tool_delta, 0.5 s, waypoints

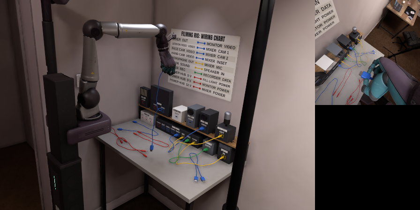R 63 336 1469, -21 88 43, 68 45 -58, 6, tips 19 32 107, 18 62 109, 6 44 63, -10 41 58, -20 38 54. Base. Camera 858, 2 34 94, 100 -5 0

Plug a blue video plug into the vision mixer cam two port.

R500468714451521498494t502528481i506472479m500500500r500500500l500500500 B500500500
